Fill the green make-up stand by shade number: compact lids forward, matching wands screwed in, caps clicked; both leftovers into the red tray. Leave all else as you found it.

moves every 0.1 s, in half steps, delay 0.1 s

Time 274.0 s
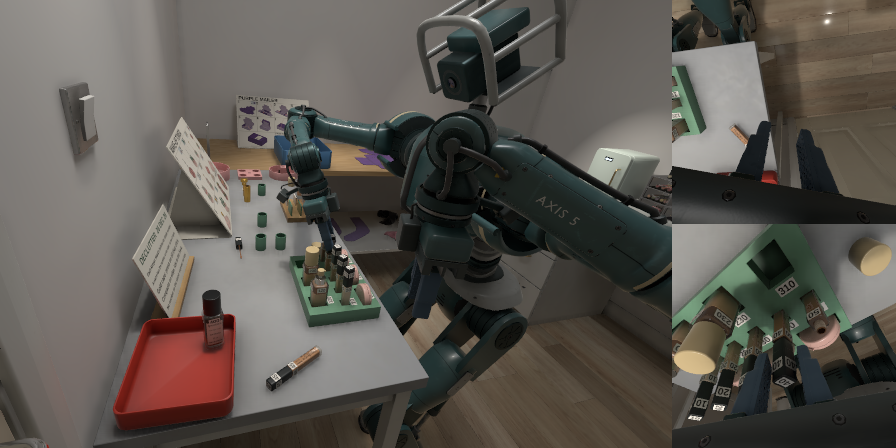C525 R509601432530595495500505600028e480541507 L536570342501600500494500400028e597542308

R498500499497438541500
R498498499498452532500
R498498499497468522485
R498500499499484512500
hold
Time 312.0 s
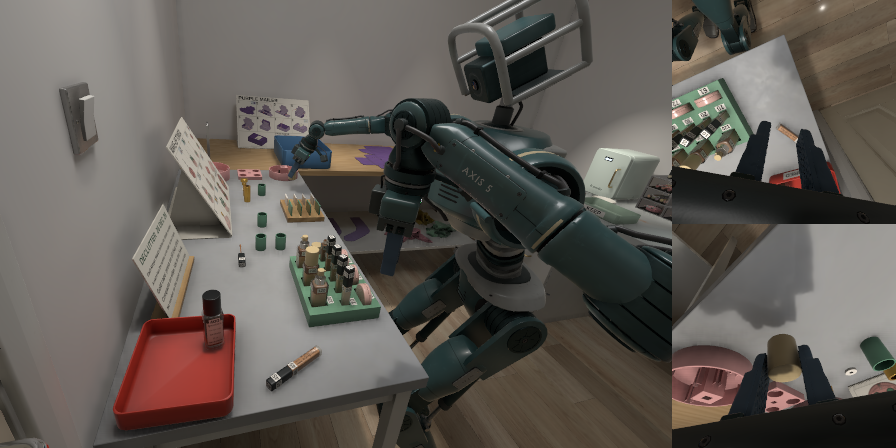C525 R468610583458591504491501400030e565547580 L530570365501600500469500405028e580542316

R514484392500470500500
R514484389498470499500
R514484389498470499500e499492497
R517484389500470500500e495490497
R517484389500470500500e489490495
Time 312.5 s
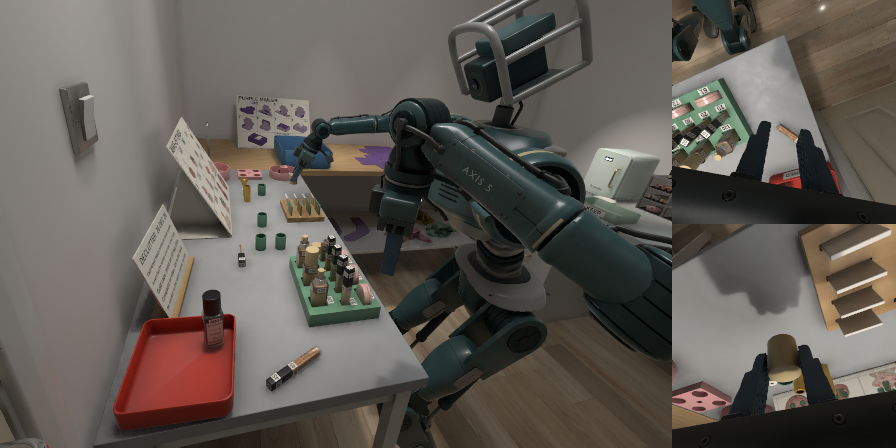C525 R472606556458591494516501401030e567546581 L530570365501600500468500405028e580542316

R516484390498470499500
R516484390498468499500
R517484389498468499500
R517484391500470500500
R516484390500470500500
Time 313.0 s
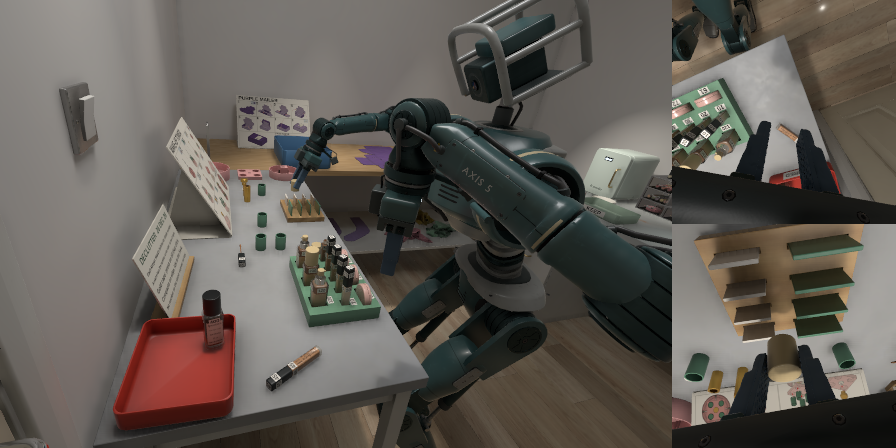C525 R477601524463591481546500411030e560544578 L530570365501600500469500405028e580542316

R516484390500470500500e456486480
R518484390498470499500e452484475
R518484390498470499500e448484470
R517484391500470500500e443484462
R517482391500470500500e441482456
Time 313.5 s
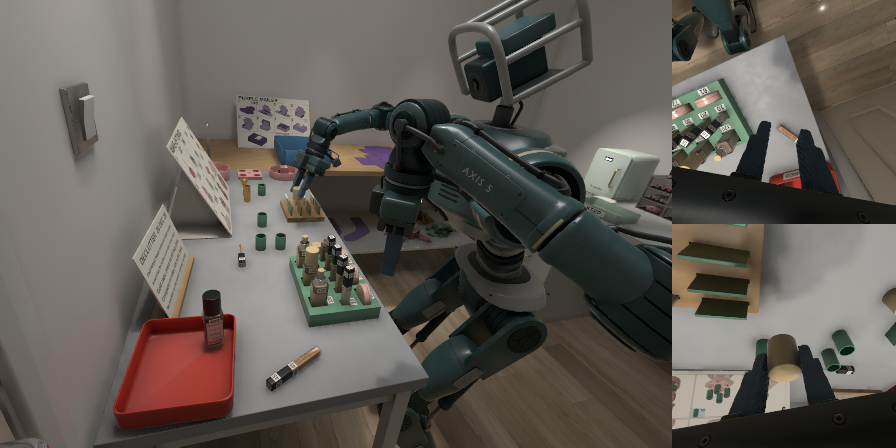C525 R482597494470591471569500427030e546540570 L530571365501600500469500405028e580542316

R517484391500470500500e440484450
R518482390500470500500
R517484391498470499500
R517484391498470499500
R519484392499470502500e447488431
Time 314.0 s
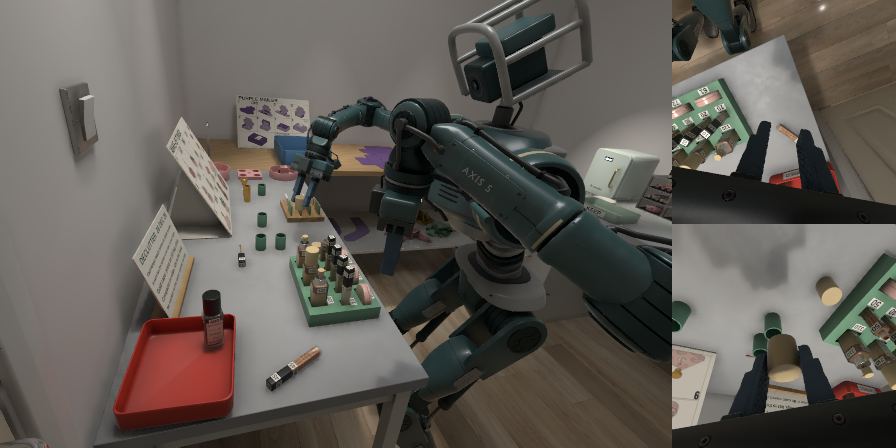C525 R487592464480591464586499450030e530537555 L530570365501600500469500405028e580542316

R520484391499470502500e450484423
R517482391500470500500e454488421
R518484394498470499500e459494417
R517490398497472501500
R512510428499482502500
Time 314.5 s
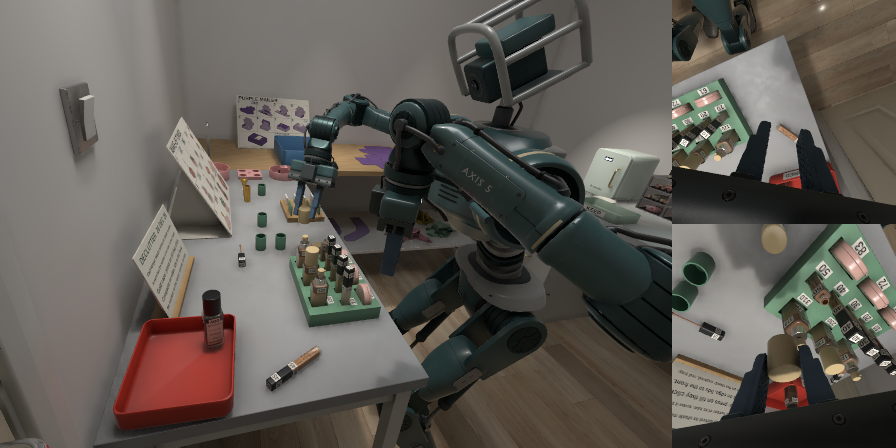C525 R492589438489591459596499473030e518534533 L530571365501600500469500405028e580543316

R507526464500490500500
R503522488
hold
hold
hold
R499500502
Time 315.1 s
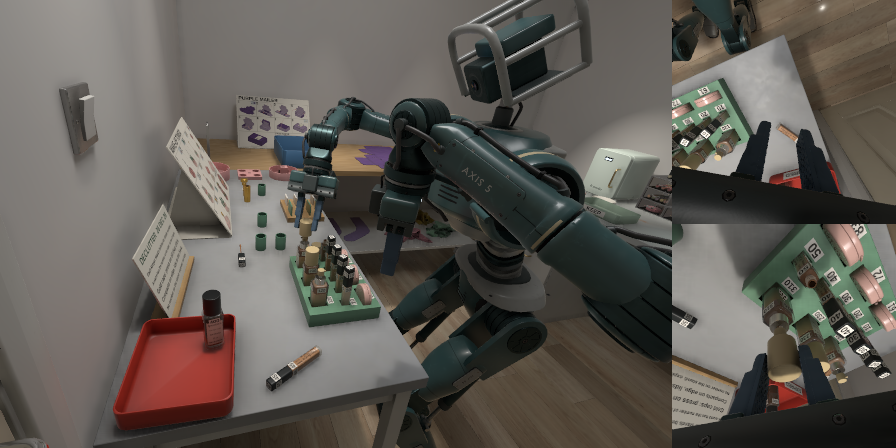C525 R493593433491591459597499477030e516537529 L530570365501600500469500405028e580543316

hold
hold
R499500502
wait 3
R500502500
R500504500
R500508500
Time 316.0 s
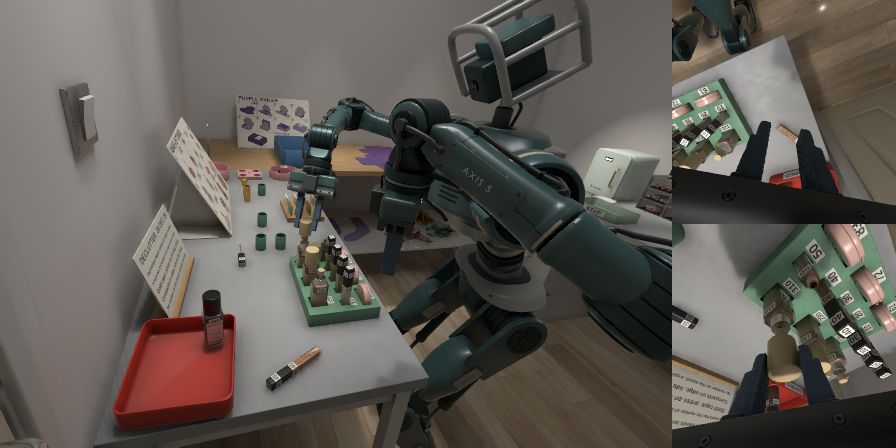C525 R493593433491591459597499477030e516537529 L530570365501600500469500405028e580543316

R500510500
R501510498
R501510498
R500510500
R500512500
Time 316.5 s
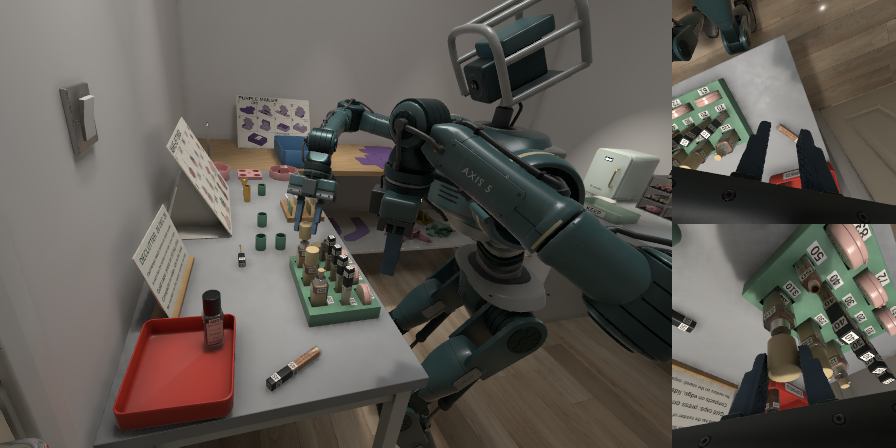C525 R493596433491591459597499477030e516538529 L530570365501600500469500405028e580543316

R500512500
R500510500
R500510500
R500512500
R500512500
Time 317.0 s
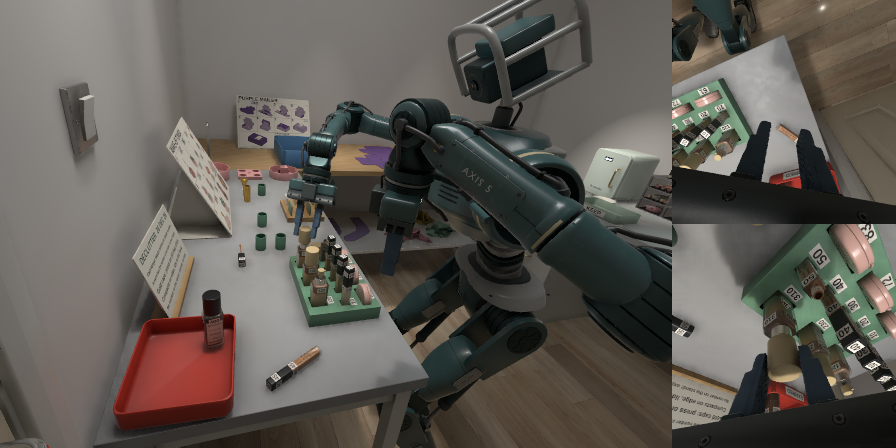C525 R493599433491591459597499477030e516540528 L530570365501600500469500405028e580543316

R500510500
R500510500
R500510500
R500510500
R500510500
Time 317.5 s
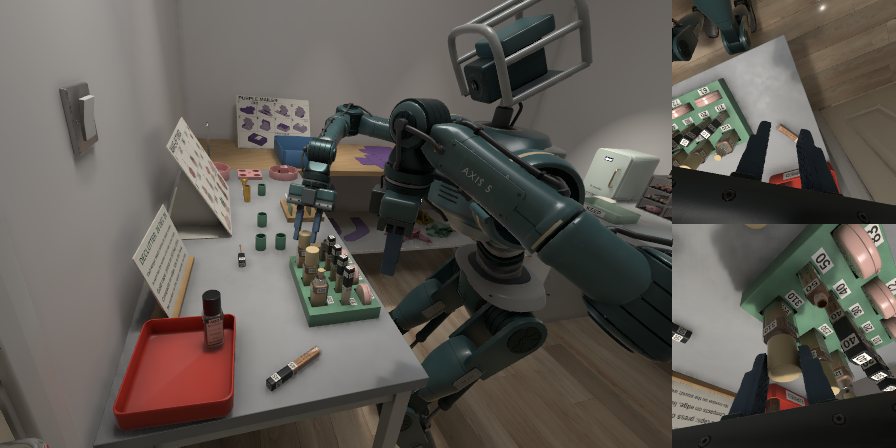C525 R493601433491591459597499477030e516541528 L530570365501600500468500405028e580543316

R499514502
R499520502500500500500e500500500
R499522502e499500497
R499526502e498512496
R499500502e500500500
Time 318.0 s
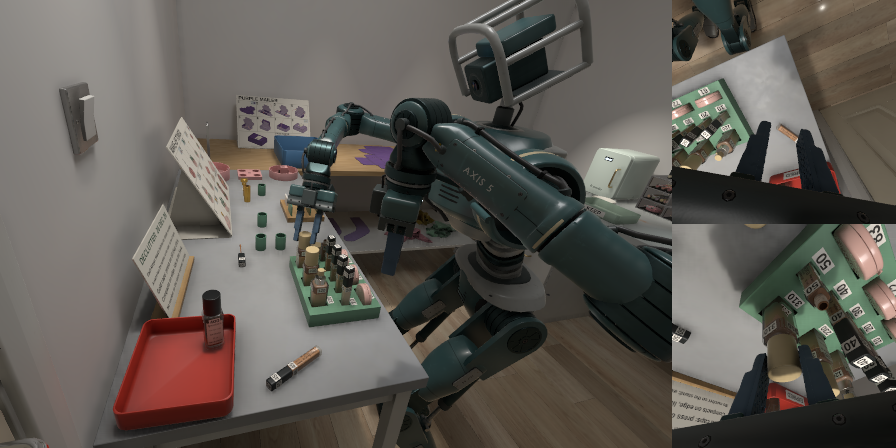C525 R493602433490590457597499477031e516541529 L530570365500600500469500405028e580543316

R499500502
hold
hold
hold
hold
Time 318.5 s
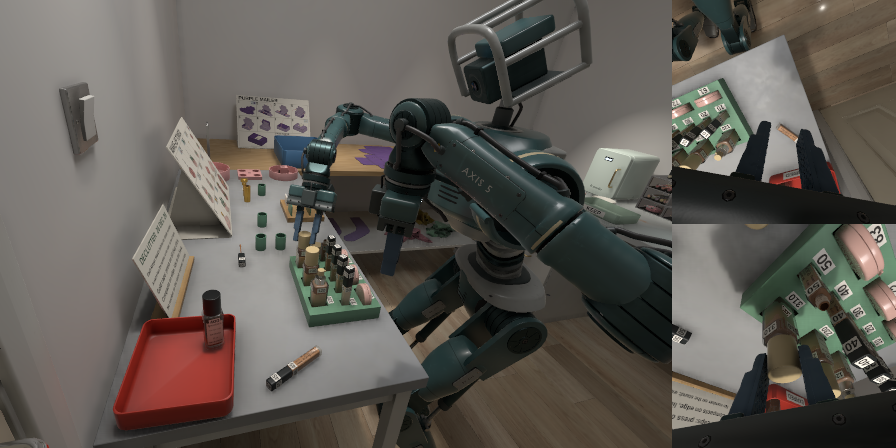C525 R493602433491590458597499477030e516541528 L530570365501600500469500405028e580543316

R500500500500500500512 L488508514502490497495
R500496500 L472516532507476493500
R500478500 L451526552513462487500
R501458506500502500500 L438534567517450482500
R509448533504510498500 L430538576518444481500
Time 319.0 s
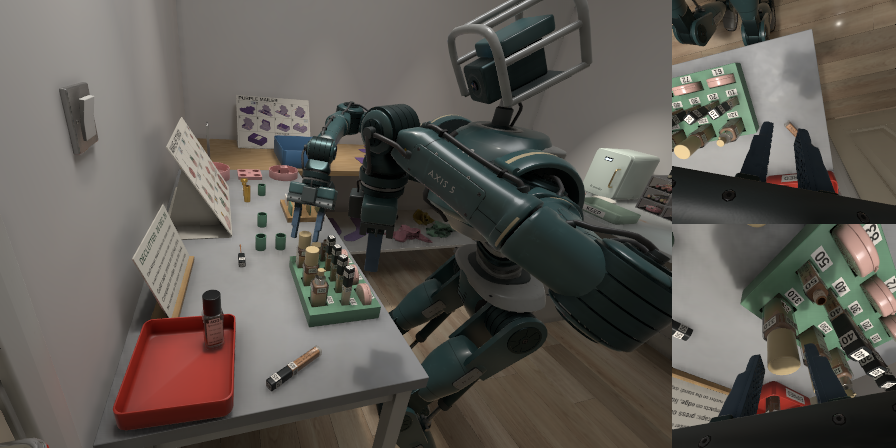C525 R493597433490590458597499476042e516539529 L520576375509599510495510401023e567542319

R520446564507518493500 L429538578517442482500
R529456589508524491500e535462567 L428538579518442483500
R533472602511528491500 L426538578518442483500
R536478608512530489500 L425538577519442482500e445510536
R535480610512532489500 L425536577519442482500
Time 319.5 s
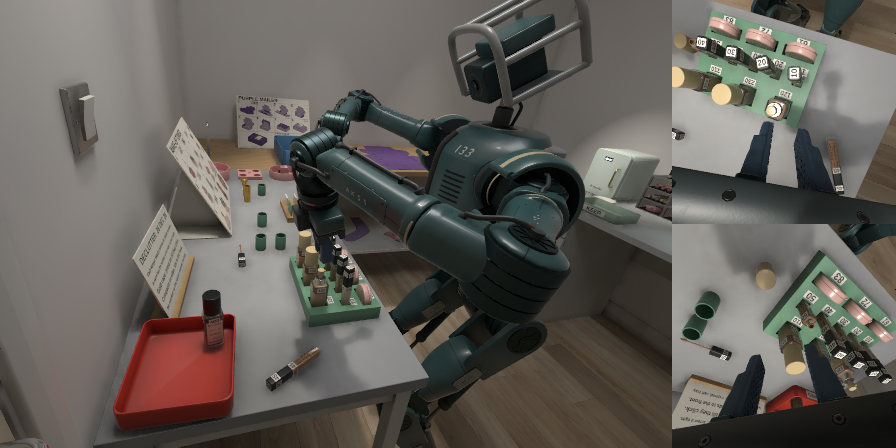C525 R501586460489595470588495452042e526531547 L499587398515593534554521419023e549545329

R535478610512532489500 L425534577518442483500
R535478610512530489500e565486572 L423536579518442483500
R538478609512530489500 L420538577518442483500
R538478609512532489500 L420536577518442483500
R538478609512532489500 L421536575518440483500
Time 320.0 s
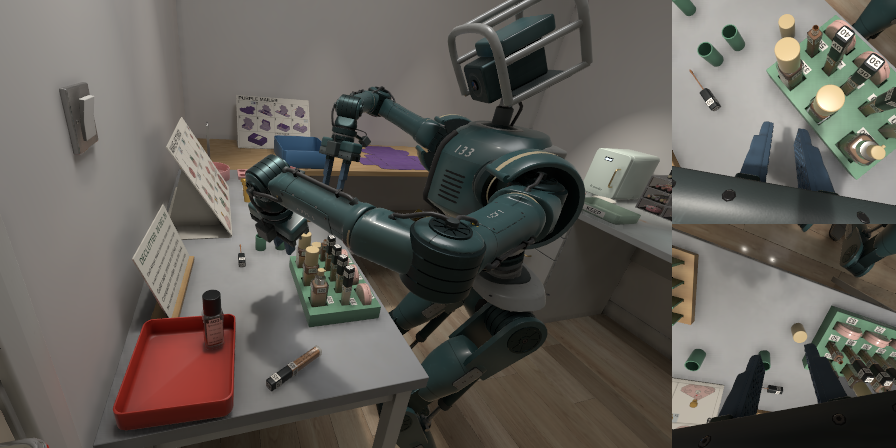C525 R509580487490598482572494431042e544529566 L480596417507585553588519457023e535551341

R538478609512530489500 L420536574518440483500
R538478609512530489500 L418536575518442483500
R537476611512532489500 L418536575518442483500
R537476611512532489500 L419538571518442483500e469524561
R536478605512530489500 L425542565517446485500e474522560
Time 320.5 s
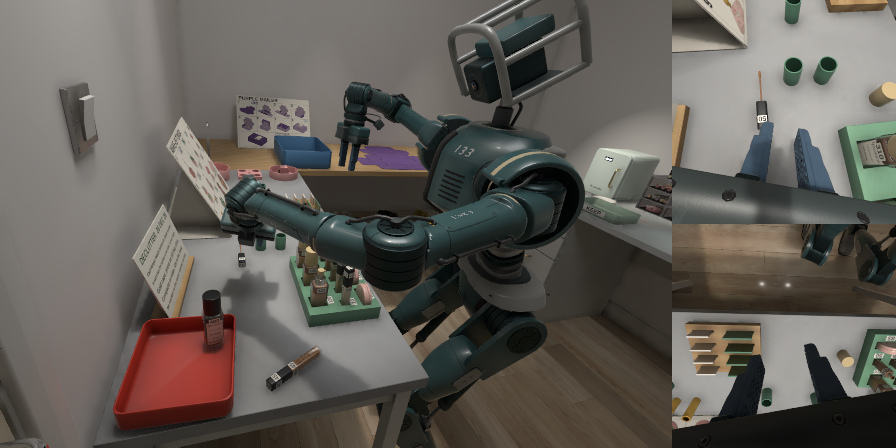C525 R520573519497600496546498411042e564535579 L457607439487574565599503516023e525558357

R529484582510524492500 L448544545511462491500e484524545
R522488558509516494500 L474540521505480496500e492522526
R511492531505508496500 L488524504503492499500e499512509
hold
hold
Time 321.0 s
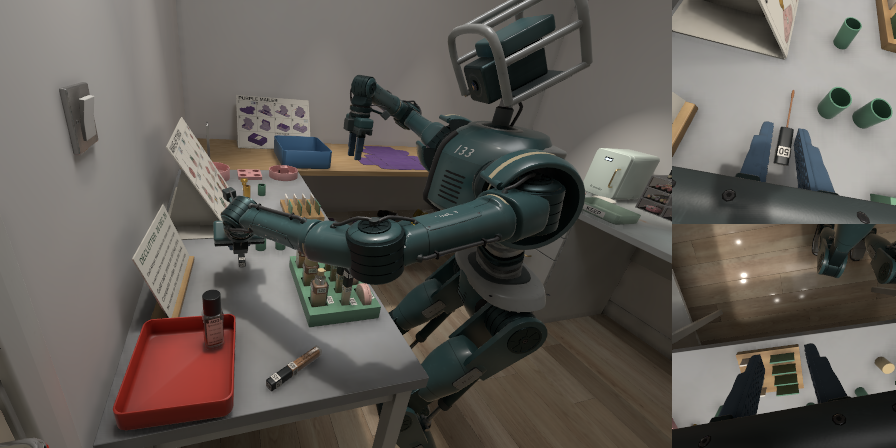C525 R524571530500600500537500407042e573539582 L451614443480572566596499529023e523563364

R500500500
L501500498
hold
L504504501
L511512505
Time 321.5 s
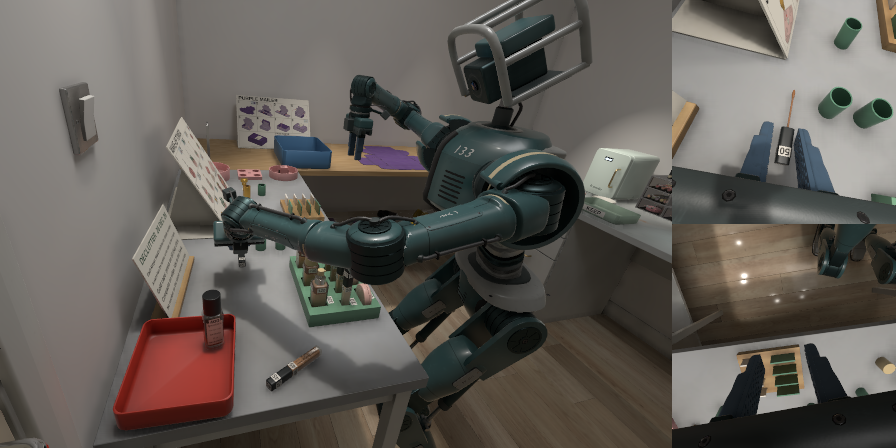C525 R524571530500600500537500407042e573539582 L452615443480572566596499529023e523563364

L513520506
L508528503
L502534501
L500534500500502500500
L500526500
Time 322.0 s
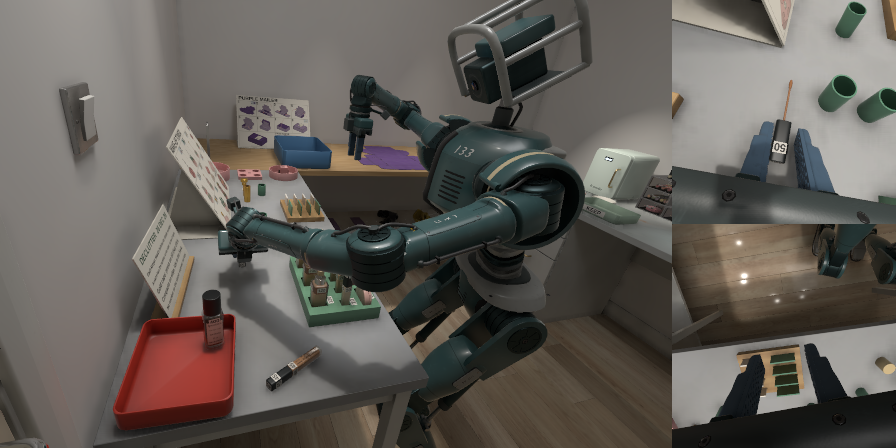C525 R524571530500600500537500407042e573539582 L453622444481572566596499529023e524567364

L500516500
L498508499
hold
hold
L500500500500500500490
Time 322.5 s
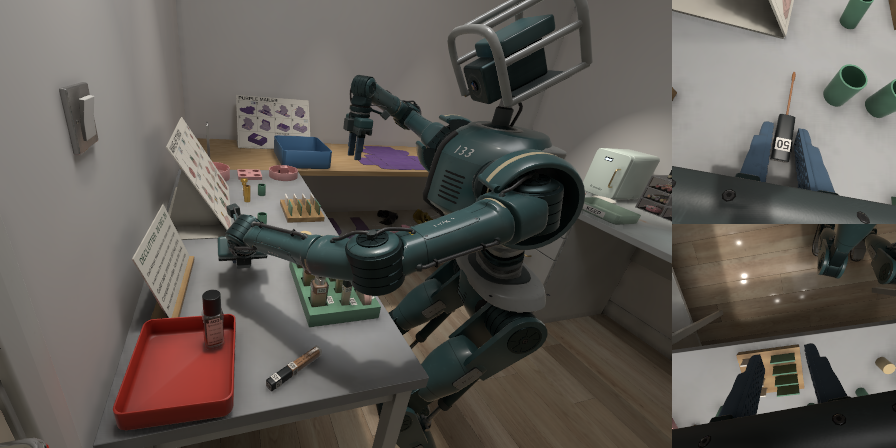C525 R524571530500600500537500407042e573539582 L453624444481572566596499529023e524568365

hold
hold
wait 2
L502500501500500500495
hold
hold
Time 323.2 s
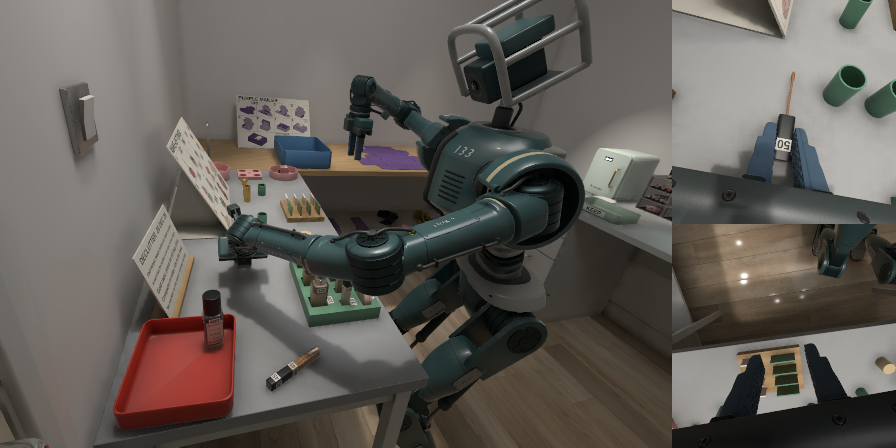C525 R524571530500600500537500407042e573539582 L453624444481572566596499529017e524568365

L498500499
L498496499
L500480500
L502460501
L510434499492506504500
L522416500484514509500e497432479
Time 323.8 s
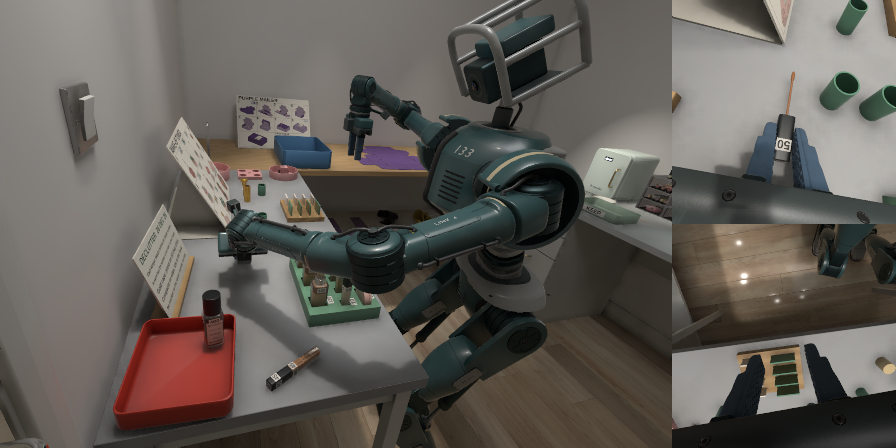C525 R524571530500600500537500407042e573539582 L454616444481573565596501527017e523563363

L543424500469526518500
L563446499453538524500
L572458497445544528500
L571460494445544528500
L568460495445544528500
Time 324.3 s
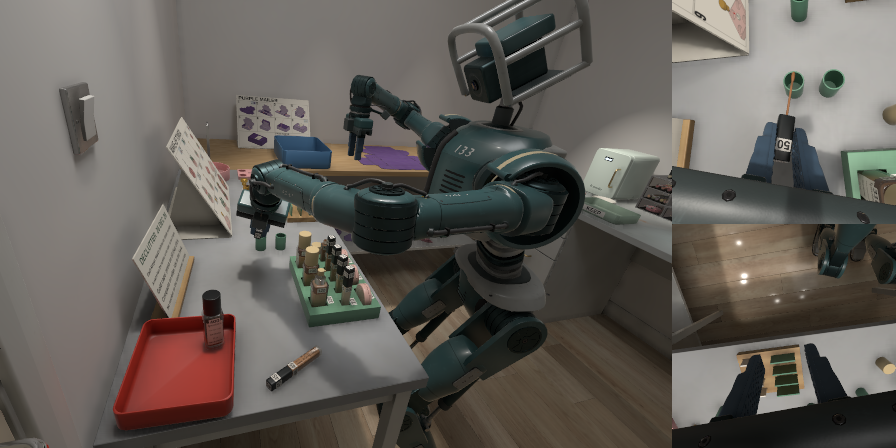C525 R524571530500600500537500407042e573539582 L468601443480589541597525493017e523542360

L567460497445544528500e501420527
L567458497445544528500e504420534
L567456497444544530500e507422540
L564456497445544528500e508426549
L563454499445542528500
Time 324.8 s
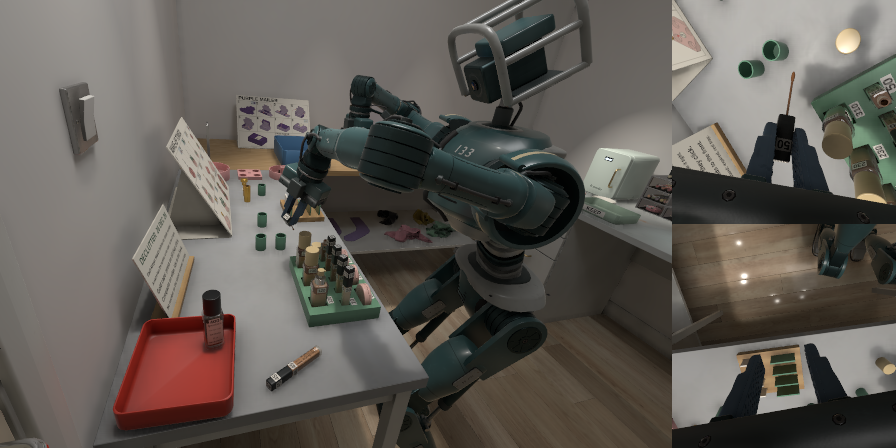C525 R524571530500600500537500407042e573539582 L487589442461592502571531437017e525521369

L565452500445542528500
L565454500445544528500
L561466502445542528500
L557482502449538526500e522450575
L537510503467524517500
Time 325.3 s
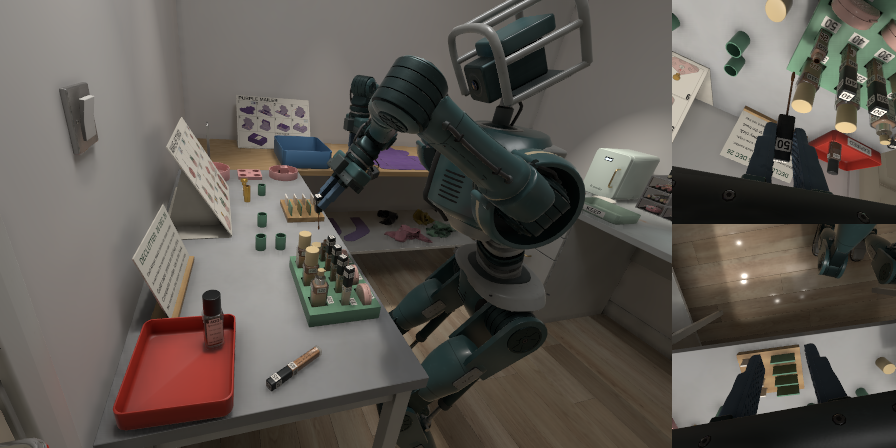C525 R524571530500600500537500407042e573539582 L503579442437575481537507407017e530504387

L515530503488510507500
L503526499
L500510500
hold
hold
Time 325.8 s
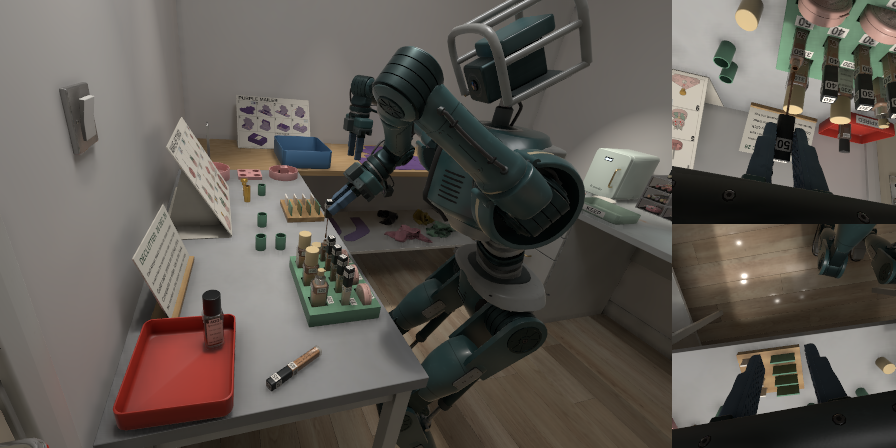C525 R524571530500600500537500407042e573539582 L506583442432570479529500404017e529505391

hold
L500502500
L498504499498500499500
L498508499
L500510500
L502510501
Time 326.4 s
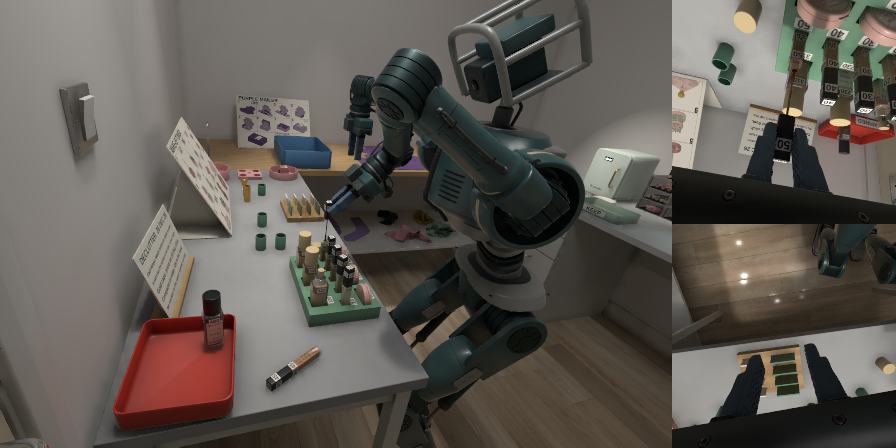C525 R524571530500600500537500407042e573539582 L506584442432570479530499404017e528506391

L500510500
L500512500
L500512500
L500510500
L500510500
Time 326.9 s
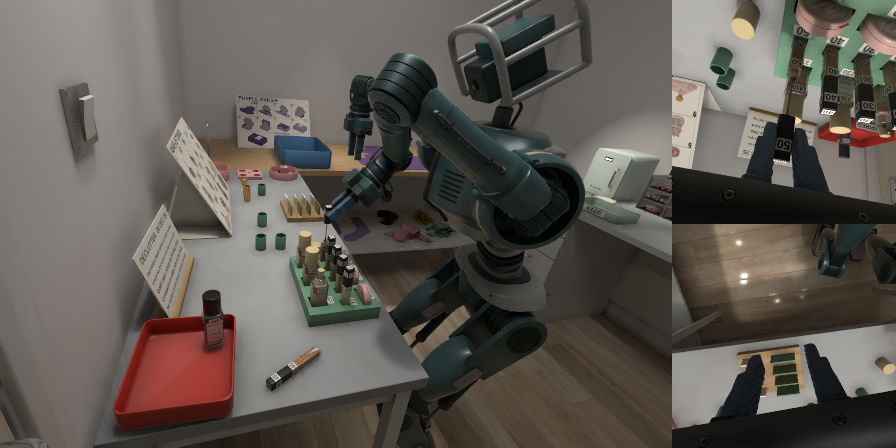C525 R524571530500600500537500407042e573539582 L506587442432570479529499404017e527508393

L500512500
L500512500
L500510500
L500510500
L500510500
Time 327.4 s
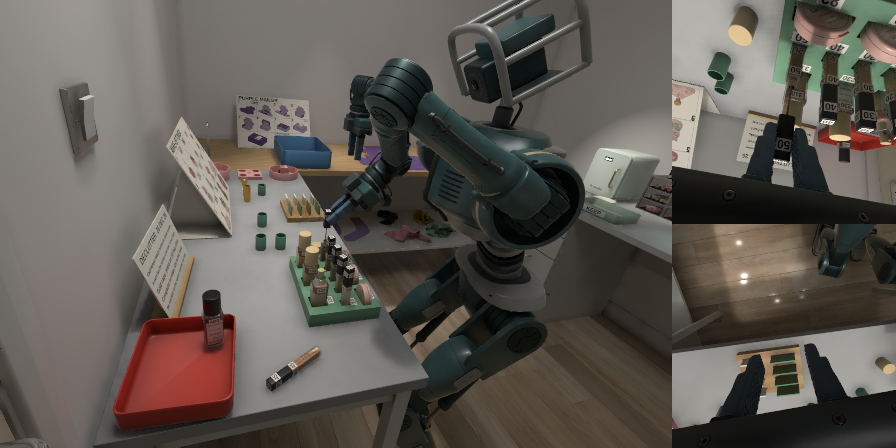C525 R524571530500600500537500407042e573539582 L506590442432570479529499404017e526509394

L500510500
L500512500
L500512500
L499510502
L500510500
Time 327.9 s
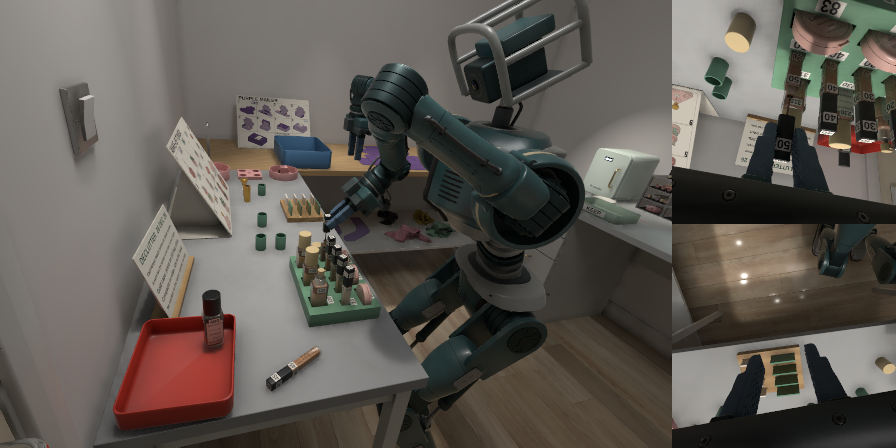C525 R524571530500600500537500407042e573539582 L506593442432570479529499404017e525511395

L500510500e499500504
L500510500e499500504
L500510500e498504506
L500512500
L500512500
